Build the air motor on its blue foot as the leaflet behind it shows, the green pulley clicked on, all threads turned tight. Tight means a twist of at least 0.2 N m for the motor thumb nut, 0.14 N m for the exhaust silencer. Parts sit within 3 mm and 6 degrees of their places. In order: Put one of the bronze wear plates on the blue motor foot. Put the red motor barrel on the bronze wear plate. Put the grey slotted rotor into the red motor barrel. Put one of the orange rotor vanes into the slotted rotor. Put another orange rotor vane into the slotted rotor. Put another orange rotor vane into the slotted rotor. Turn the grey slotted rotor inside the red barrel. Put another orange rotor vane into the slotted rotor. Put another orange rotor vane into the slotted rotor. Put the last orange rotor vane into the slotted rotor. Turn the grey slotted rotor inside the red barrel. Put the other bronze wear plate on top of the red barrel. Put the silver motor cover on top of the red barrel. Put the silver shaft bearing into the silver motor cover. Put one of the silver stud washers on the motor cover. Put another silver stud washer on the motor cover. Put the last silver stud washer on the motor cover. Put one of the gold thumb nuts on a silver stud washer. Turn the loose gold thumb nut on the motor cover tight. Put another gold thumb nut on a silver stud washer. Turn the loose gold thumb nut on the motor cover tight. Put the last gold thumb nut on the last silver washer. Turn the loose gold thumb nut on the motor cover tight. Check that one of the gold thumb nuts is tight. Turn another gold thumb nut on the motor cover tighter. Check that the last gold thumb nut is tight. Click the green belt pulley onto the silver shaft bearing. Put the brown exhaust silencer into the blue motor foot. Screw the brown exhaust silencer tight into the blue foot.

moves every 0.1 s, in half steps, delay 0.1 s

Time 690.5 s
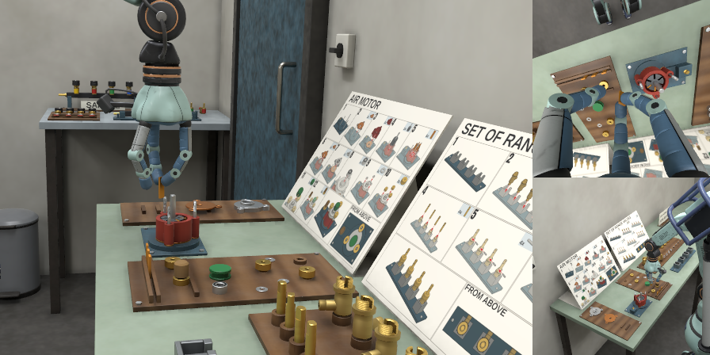C513 R460559502500600499557501582017t500466647i508503647m493503646e398437494

R498516562503518501500
R499532533
R499546514
R499546503
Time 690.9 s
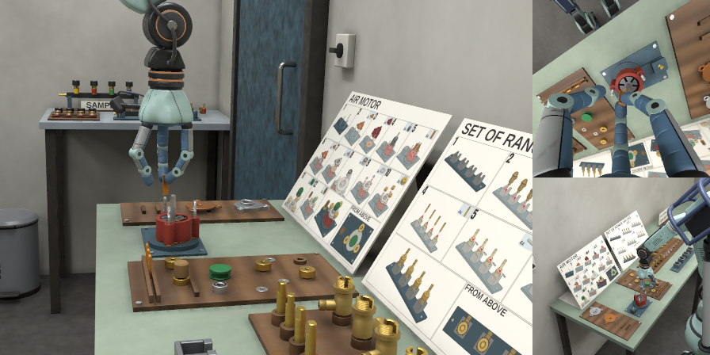C513 R460563516500600500570500571017t500466647i508503647m493503646e402439497

R500540500500500500500
R499522498
hold
R500500500
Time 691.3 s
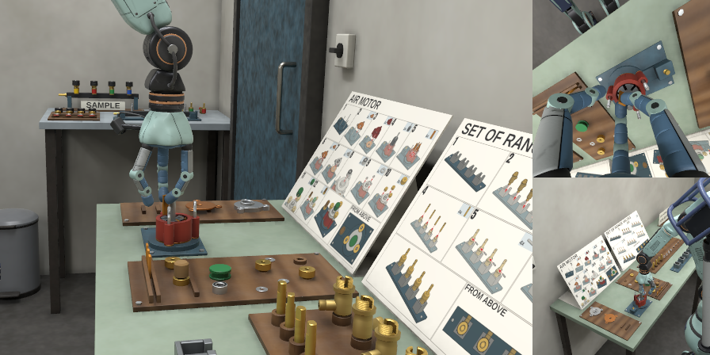C513 R460571516500600500570501571017t500466647i508503647m493503646e408441499

hold
hold
R502504499500496500500
R502508496499490503500
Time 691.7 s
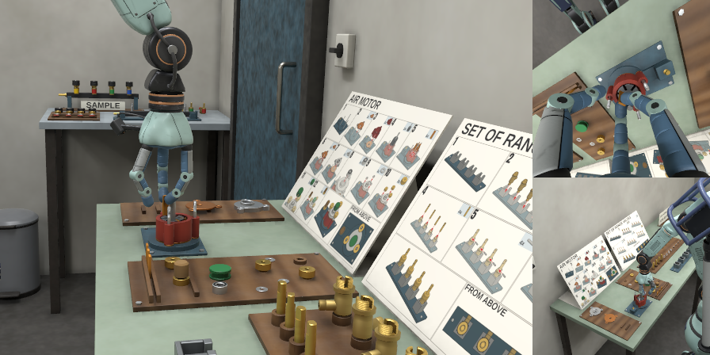C513 R460571516500600500570500572017t500466647i508503647m493503646e408441499

R502508496
hold
hold
hold
hold
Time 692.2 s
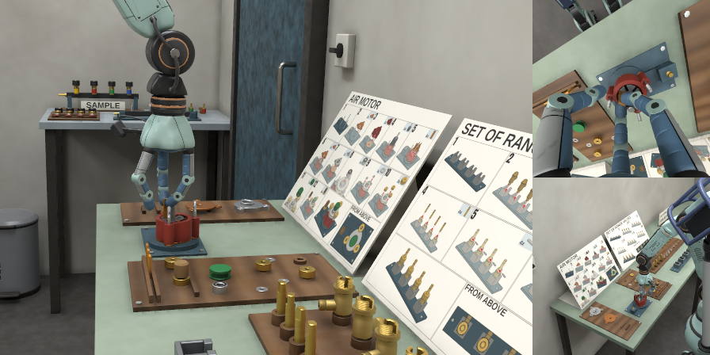C513 R460572516498600499567501574017t500466647i508503647m493503646e410442500

R501500497
R501504497
R500508500
hold
hold
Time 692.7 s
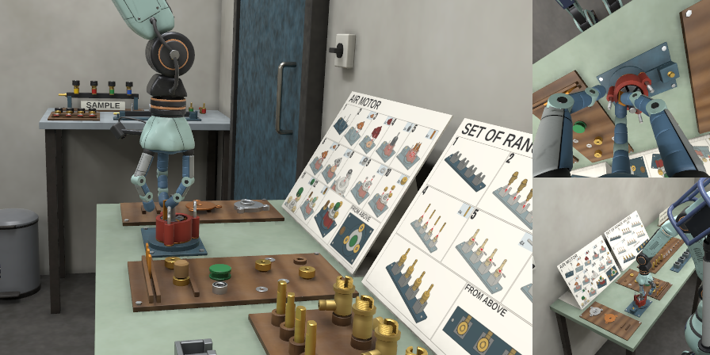C513 R460573516498600499567501574017t500466647i508503647m494503646e410442500

R500498500499486498500
R500492500499474498500
R500494500500480500500
hold
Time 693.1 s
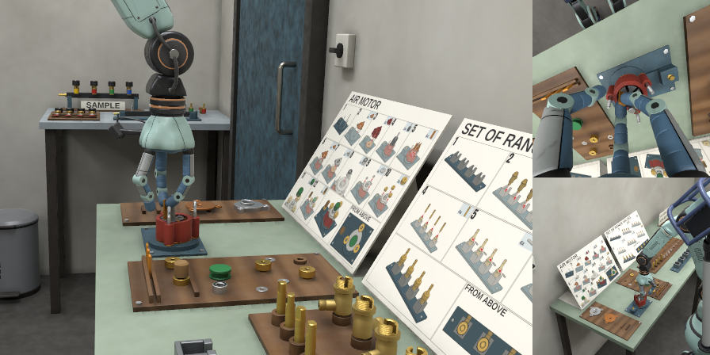C513 R460572516499600499559501580017t500466647i508503647m493503646e409442500

hold
R503500498
R505502497
R502506496
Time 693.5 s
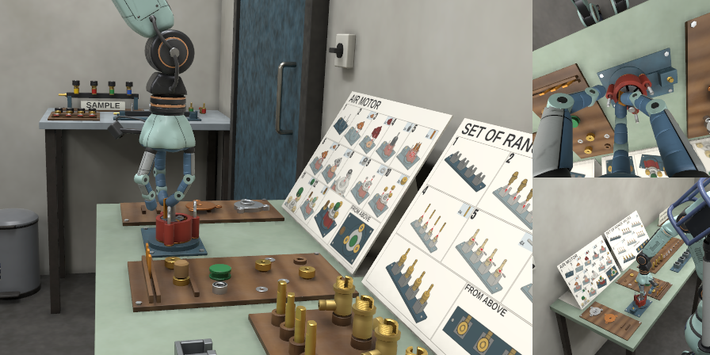C513 R460572515499600499557501582017t500466647i508503647m493503646e409442500

R501508497
R500506500
hold
hold
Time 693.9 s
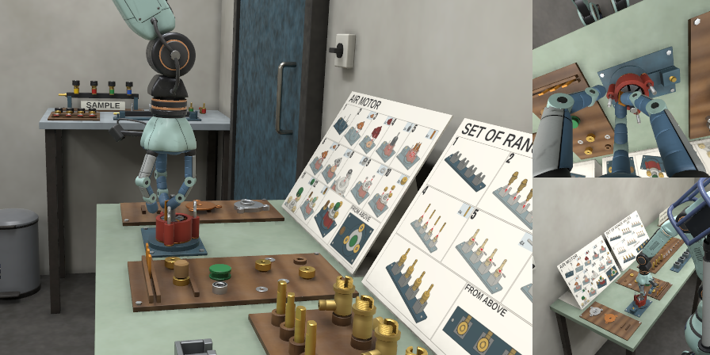C513 R461573515499600499557501582017t500466647i507503647m493503646e410442500

hold
R500498500500482500500
R500492500501468502500
R500494500501478502500
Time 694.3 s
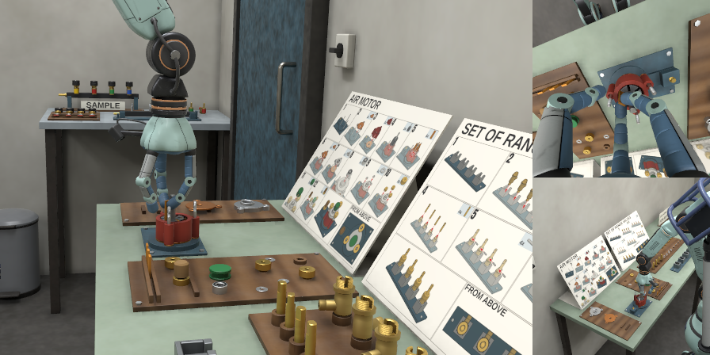C513 R461573515499600499553501585017t500466647i508503647m493503646e410442500

hold
hold
hold
R503502501
R503506501
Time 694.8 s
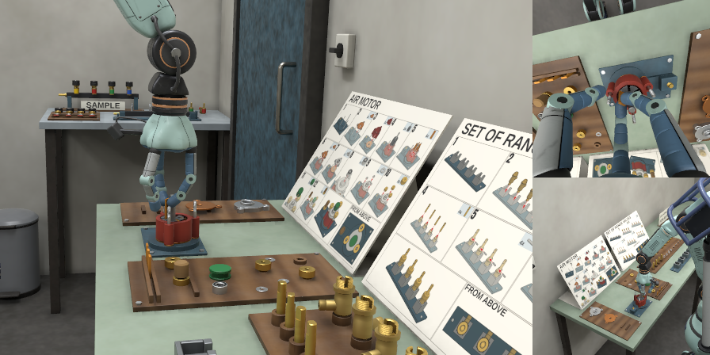C513 R461572515498600499544501590017t500466647i508503647m493503646e410442499

R502508499
R500506500
hold
hold
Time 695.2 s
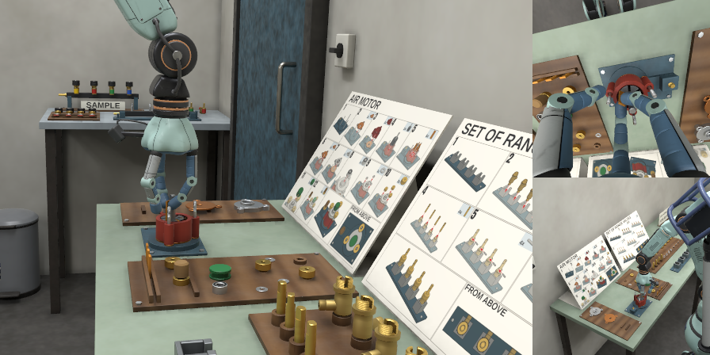C513 R461573515498600499544501590017t500466647i507503647m493503646e411443500

hold
R500498500501486497500
R500494500500474496500
R500494500501480497500
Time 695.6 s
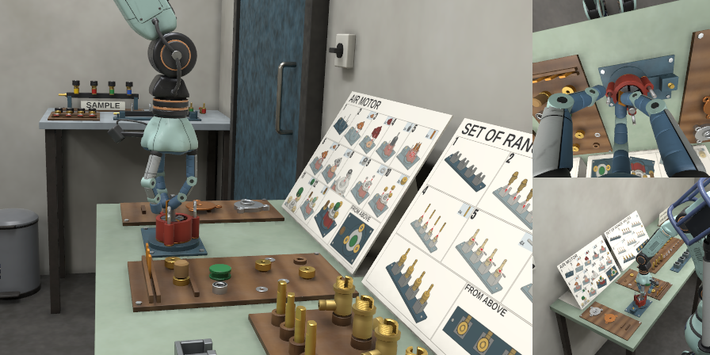C513 R461573515499600500541501591017t500466647i507503647m493503646e410442500

hold
hold
hold
R501502497
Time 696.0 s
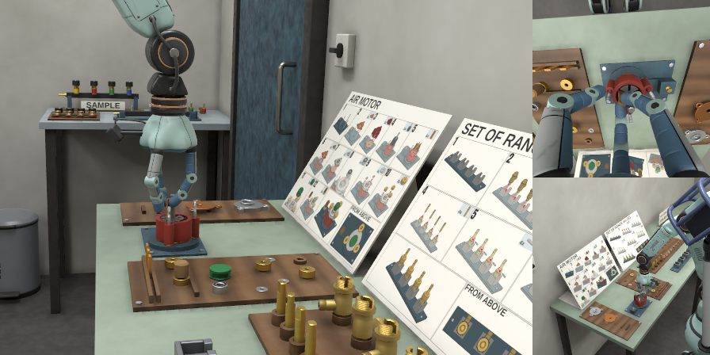C513 R461572515500600500532500595017t500466647i507503647m493503646e409442499

R501504497
R500506500
R500508500
R500506500
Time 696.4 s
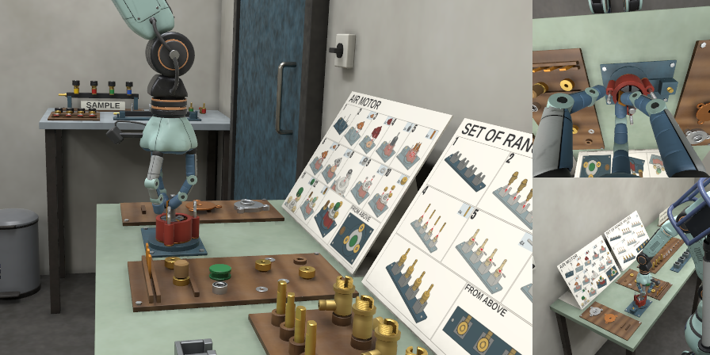C513 R461573515500600500532500595017t500466647i507503647m493503646e410442499

hold
hold
R500508500
R500516500
R501518502
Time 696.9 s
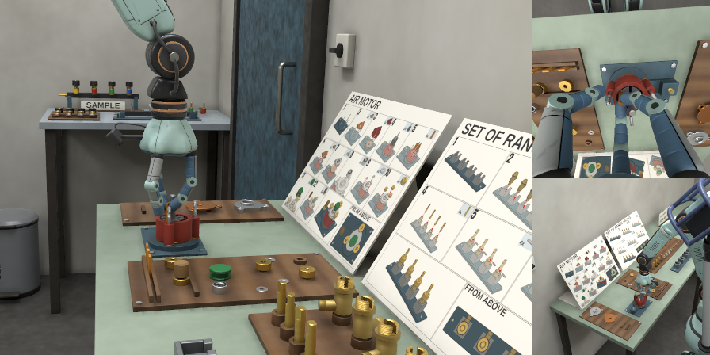C513 R461574515500600500532500595017t500466647i508503647m493503646e411443500

R498516501
R498512501
R500504500
hold
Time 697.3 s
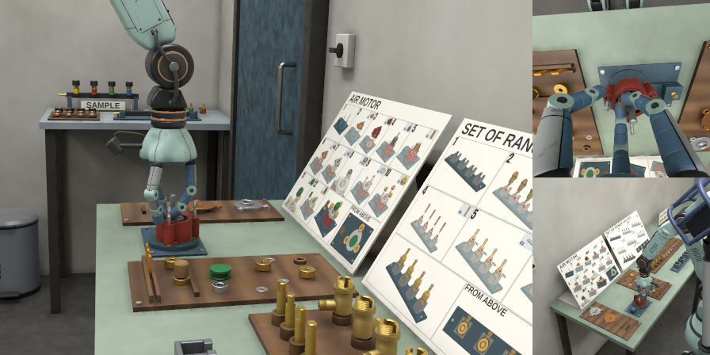C513 R461578515500600500532500595017t500466647i507503647m493503646e414444501

hold
Ri506503500m494503500
hold
Ri506503500m494503500
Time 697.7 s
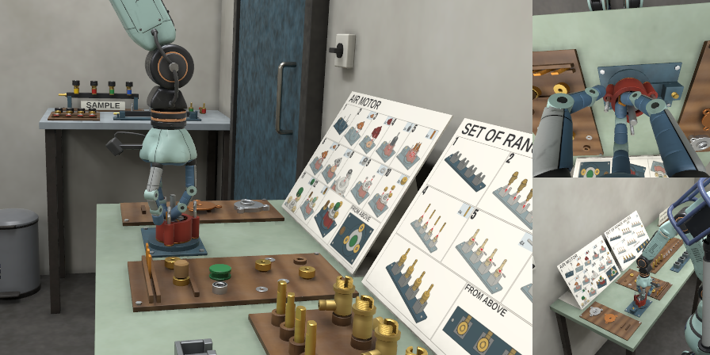C513 R461578515500600500532500595018t500466647i508504647m492504646e414444501

Ri505503500m495503500
Ri501501500m499501500
Ri499500500
Rm502500501
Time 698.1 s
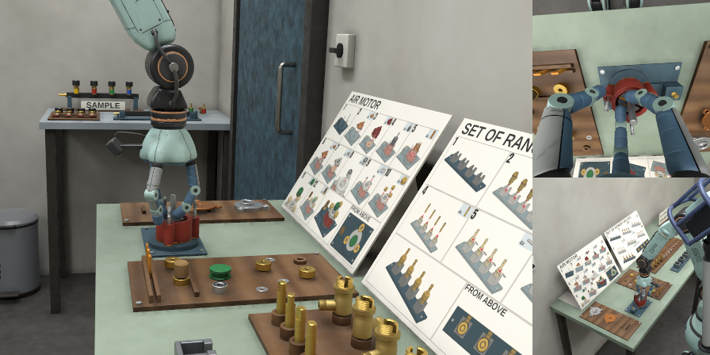C513 R461578515500600500532500595027t500466647i514507646m487507646e414444501

Ri498500500
hold
hold
R500482500t500507500i506504501m494503500
R500462500t500504499i504502499m496502498
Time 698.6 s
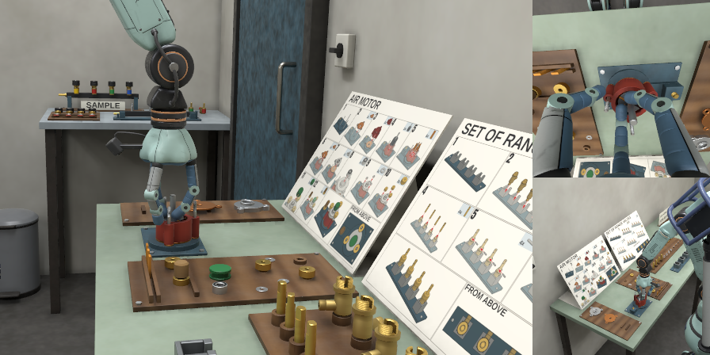C513 R461577515500600500532500595025t500466647i512507646m488507647e414444501

R500446500t500508498i496498496m504498496
R501440502t500505500i503502500m497502500
R506454513
R508480521498500501500t500503501
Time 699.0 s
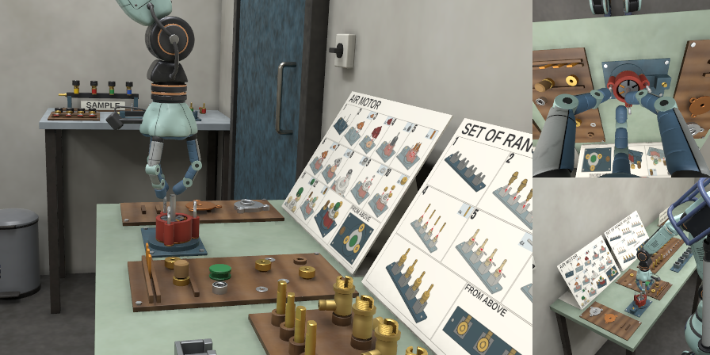C513 R461566515501600500532500595023t500475646i514508645m486508645e405440498

R509512518t500501500i501500500m499500500
R505538511t500507497i491495496m508495496
R502544503t500501500i500500501m499500500
R500536500t500505498i496498498m504498498
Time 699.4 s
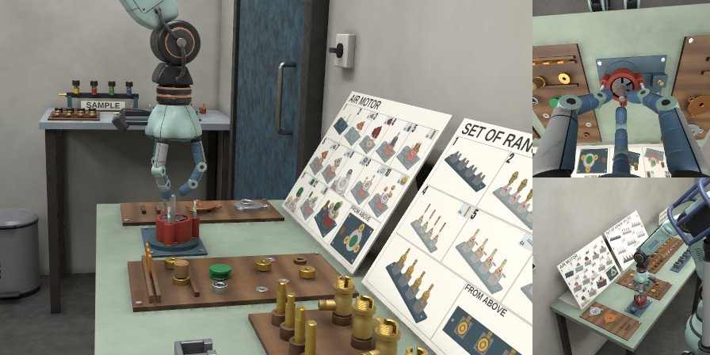C513 R463570519500600499532501595019t500479645i514508645m487508644e408441500

R500520500t500499501i505503502m495503502
hold
hold
Rt500503501i497498501m502499501
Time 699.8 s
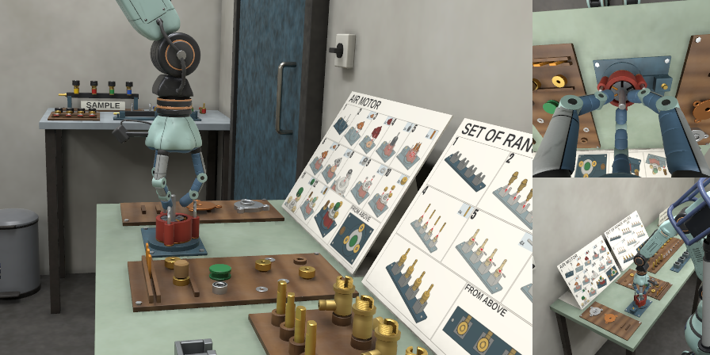C513 R463573519500600499532501595024t500479646i517510646m483510646e411443501

hold
Rt500504500i495497500m504498500
Rt500505500i495497500m504498500
Rt500505500i495497500m504498500
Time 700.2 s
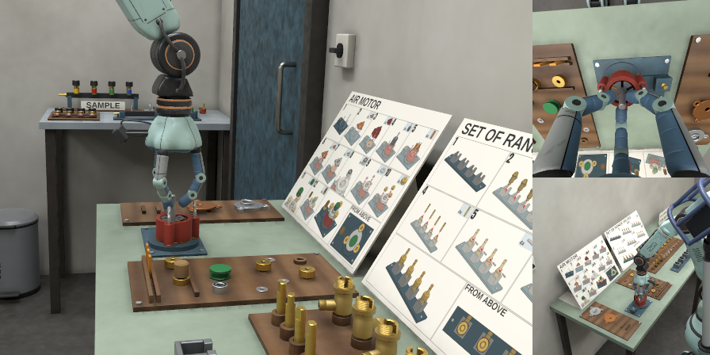C513 R463573519500600499532501595017t500483646i513508647m486508646e411443501

Rt500505500i495497500m504498500
Rt500505500i499499499m504497500
Rt500505500m504497500
Rt500501500i497499499m501499500
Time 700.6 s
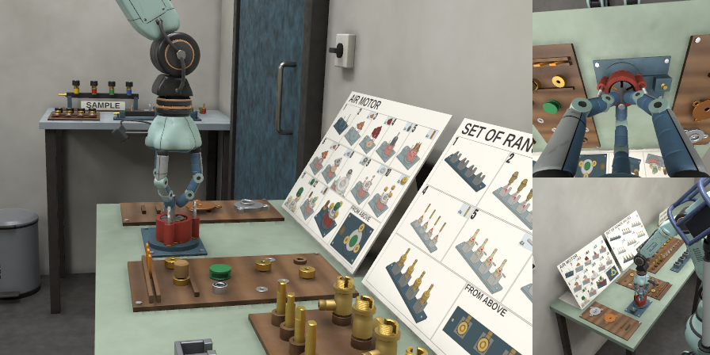C513 R463573519500600499532501595008t500489647i511506647m490506647e411443501

Rt500503498i491495496m505497497
Rt500506496i487492493m509495494
Rt500507496m510495494
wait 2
R500500500500520500500
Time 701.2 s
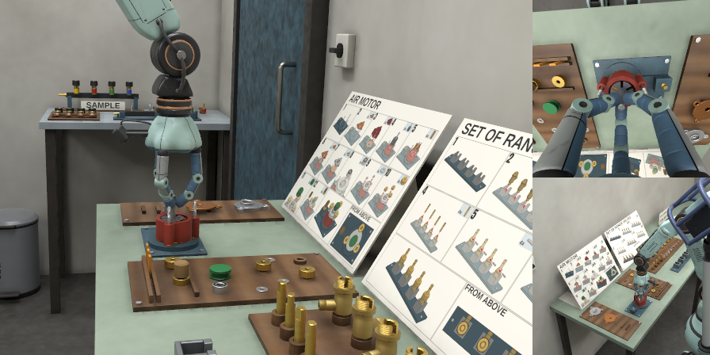C513 R463573519500600499532501595005t500490646i510505647m491505646e411443501

R500500500500542500500m509496495
R499500498500556500500
R499500498500560500500
R500500500500564500500i487496494
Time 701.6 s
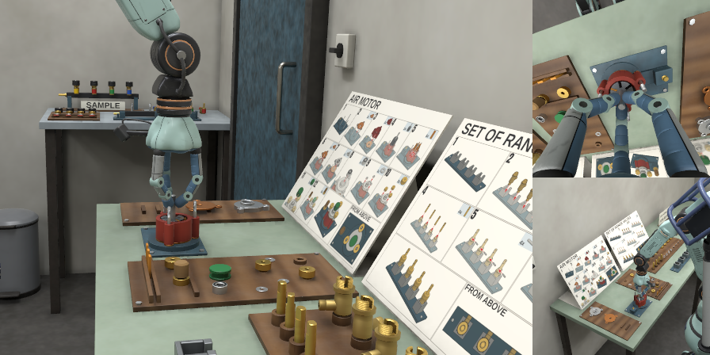C513 R463573519500600499556501583005t500490646i511504647m491506646e412443501

R500500500500568500500
R500500500500574500500
R500500500500574500500
R500500500500578500500
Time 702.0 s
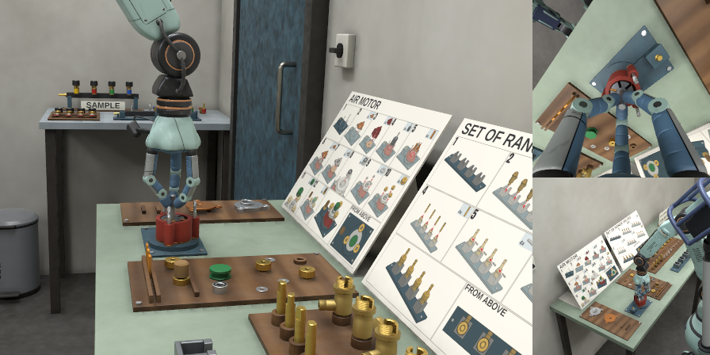C513 R463573519500600499590501545005t500490646i511504647m492506646e412443501

R500500500500578500500
R500500500500580500500i486497494m507494495
R500500500498578501500
R500500500498578501500i486497493m508494494
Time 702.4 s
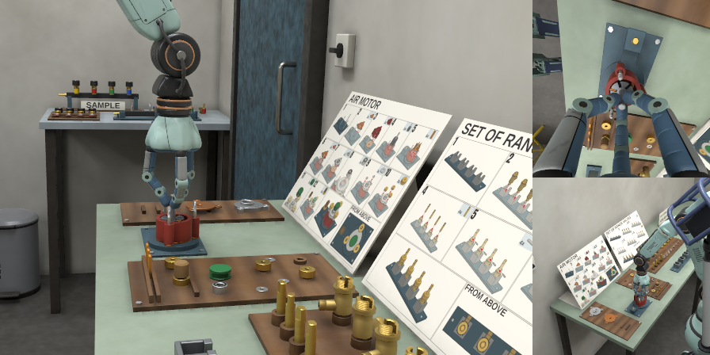C513 R463573519499600500599501487005t500490646i510504647m491506646e412443501

R500500500500576500500
R500500500500574500500
R499498498500572500500
R500498500500566500500
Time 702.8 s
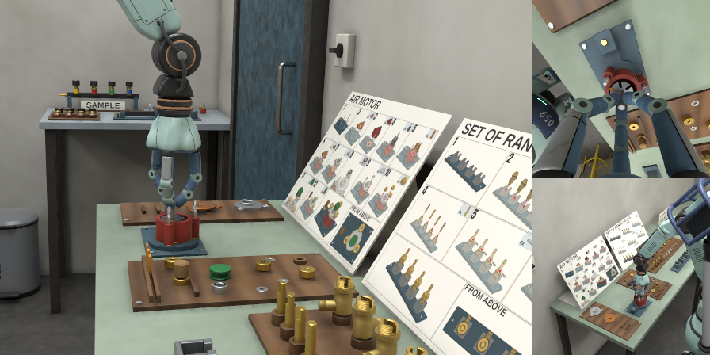C513 R463573519499600500576501435005t500490646i510505647m491505646e412443501

R500500500500560500500
R500500500500556500500i488496494m509495495
R500498500500548500500
R500500500500530500500
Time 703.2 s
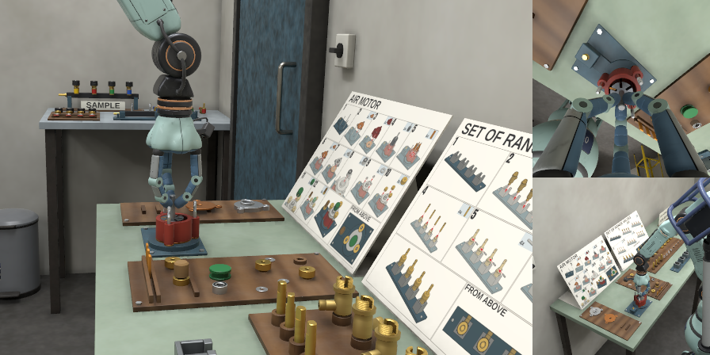C513 R463573519499600500539501408005t500490646i509505647m490505646e412443501

hold
hold
R498500501500486500500
R498498501500470500500
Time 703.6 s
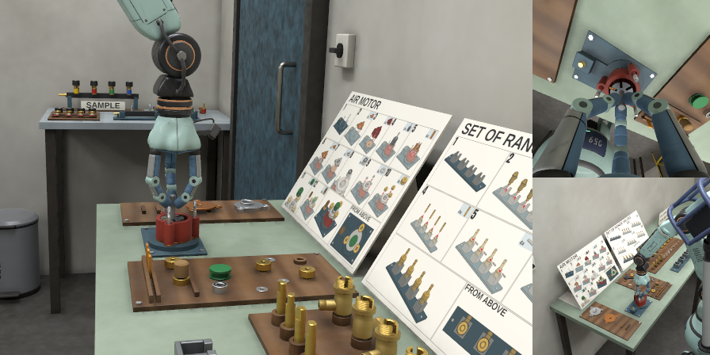C513 R463573519499600500526501403005t500490646i509506647m490505646e412443501

R500498500500464500500
R500500500500464500500i489494494m510496495
R500500500500464500500
R500498500500464500500
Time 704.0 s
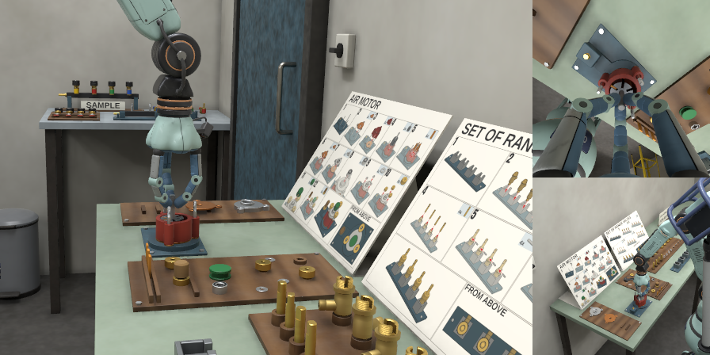C513 R463573519499600500548501413005t500490646i508507647m489504646e412443501

R500498500500466500500i491493495m511498495
R500500500500468500500
R500500500500480500500
hold
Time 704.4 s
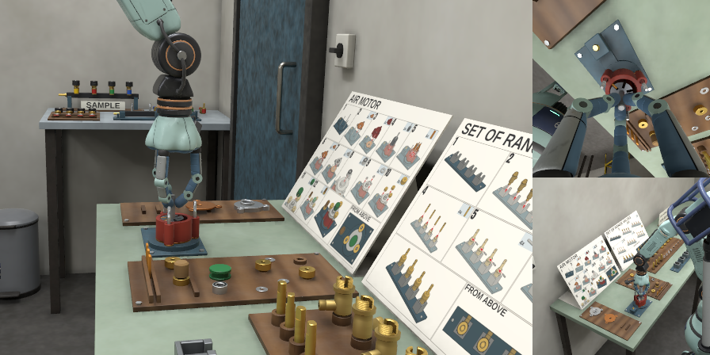C513 R462573519499600500570501428005t500490646i508507647m489504646e412443501

Ri491492494m512498495
hold
Rt500508496i489491493m514498493
R500500500500496500500t500512493i485488489m519495489
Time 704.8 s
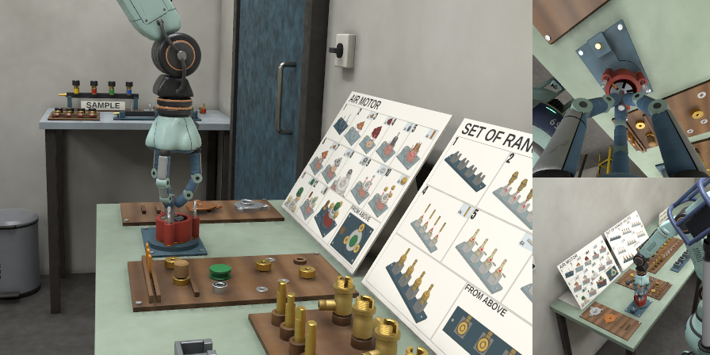C513 R463573519499600500572501430005t500490646i508506647m489504646e412443501

R500500500500492500500i484487489
R500498500500490500500m519495489
R500498500500490500500
R500498500500490500500i484488488
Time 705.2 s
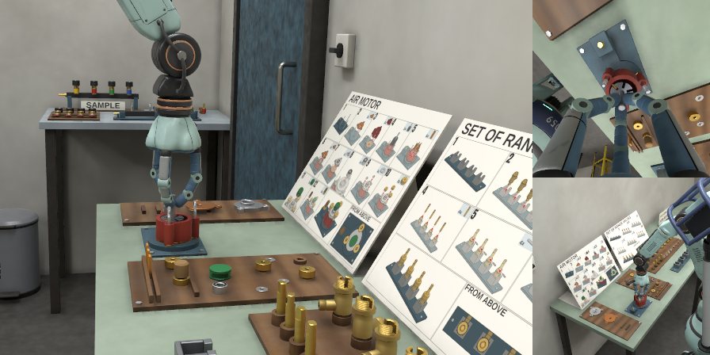C513 R463573519499600500576501435004t500491646i509506647m490505646e412443501

R500500500500492500500
hold
hold
R500498500500508500500
